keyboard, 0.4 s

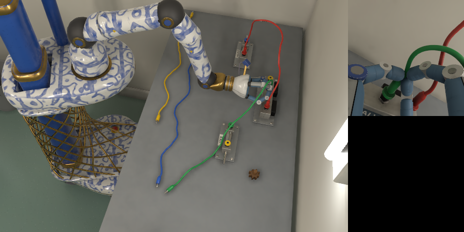R 372 1076 878, 97 -2 -23, -23 -10 -97, 3, tips 0 -11 130, 9 5 131, -5 4 129. Base. Camera 1174, 0 82 58, 100 0 0

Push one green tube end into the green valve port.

> a1 f9 z20 thumb 0 3 -3 index -2 -1 -4 middle 4 -2 -2
